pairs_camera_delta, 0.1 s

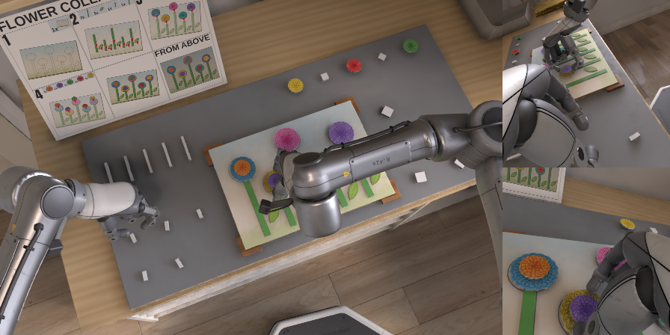R 52 28 1097, -28 28 92, 8 -95 31, 22, tips 15 24 122, 17 77 124, 7 47 79, -11 44 70. L -218 118 951, 12 55 83, -91 39 -13, 9, tips 17 -33 122, 18 -69 124, 7 -47 80, -11 -43 71. Base. Camera 1089, 0 -31 -95

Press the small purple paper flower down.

R: position x=+0 y=-2 z=-4 thumb thumb_x=+0 thumb_y=+0 thumb_z=+0 index index_x=+0 index_y=-1 index_z=+0 middle middle_x=+0 middle_y=+0 middle_z=+1 ring ring_x=+0 ring_y=+0 ring_z=+0 | L: position x=+0 y=+0 z=+0 grip=+1 thumb thumb_x=+0 thumb_y=-1 thumb_z=+0 index index_x=+0 index_y=+0 index_z=+0 middle middle_x=+0 middle_y=-1 middle_z=+0 ring ring_x=+0 ring_y=+0 ring_z=+0 | base forward=+0 left=+0 turn_left=+0.0
